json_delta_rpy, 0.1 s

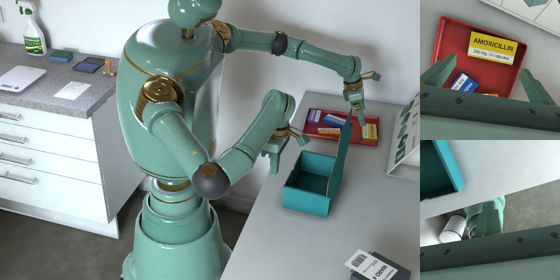R 406 -185 213, 0 -1 -100, -10 -100 1, 0. L 601 417 87, 35 5 -94, 13 -99 -1, 110. Base. Camera 666 -1429 1153, -29 78 -55, 94 33 -2

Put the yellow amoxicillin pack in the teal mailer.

{"left": {"position": {"x": 6.8, "y": -0.1, "z": -8.6}}}
